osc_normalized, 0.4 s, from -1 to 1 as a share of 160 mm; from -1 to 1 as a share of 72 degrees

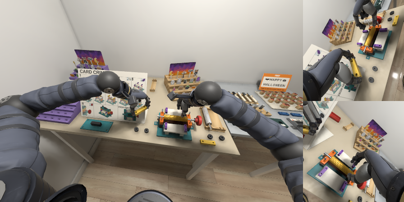R 505 -40 141, 0 0 -100, 97 25 0, 36, tips 15 22 124, 24 73 125, 6 72 125, -10 40 66, -21 39 60. L 456 162 149, 0 1 -100, -84 54 1, 66, tips 15 -6 125, 24 -87 125, 7 -87 125, -10 -42 56, -22 -42 51. Base. Camera 131 23 522, 72 18 -67, 25 -97 0

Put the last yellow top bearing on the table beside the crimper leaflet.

[0.028, 0.069, -0.071, -0.001, 0.001, -0.085, 0.22, 0.000, 0.000, 0.000, 0.000, 0.000, 0.000, 0.000, 0.000, 0.000, 0.000, 0.000, 0.000, 0.000, 0.000, 0.000, -0.209, 0.494, -0.034, -0.001, 0.000, -0.419, -0.08, 0.000, 0.000, 0.000, 0.000, 0.000, 0.000, 0.000, 0.000, 0.000, 0.000, 0.000, 0.000, 0.000, 0.000, 0.000, 0.000, 0.000, 0.000]
